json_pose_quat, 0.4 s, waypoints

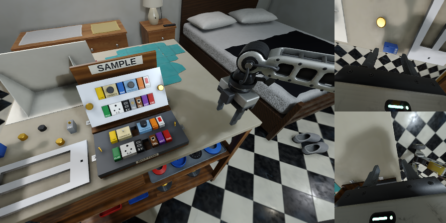R 421 -261 117, 1 0 -100, -96 -26 -1, 62. L 447 554 66, 0 0 -100, -96 -27 0, 62. Base. Head -8 48. Camera 118 -11 506, 66 -9 -75, -14 -99 0
{"right": {"position": [0.421, -0.261, 0.117], "rotation": [0.002, -0.795, 0.606, -0.002], "gripper": 0.062}, "left": {"position": [0.447, 0.554, 0.066], "rotation": [0.001, 0.796, -0.606, -0.002], "gripper": 0.062}, "base": [0.000, 0.000, 0.000], "head": [-0.140, 0.844]}

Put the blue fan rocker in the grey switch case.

{"right": {"position": [0.421, -0.260, 0.117], "rotation": [0.001, -0.795, 0.607, -0.003]}, "left": {"position": [0.447, 0.552, 0.048], "rotation": [-0.002, 0.793, -0.609, 0.001]}}
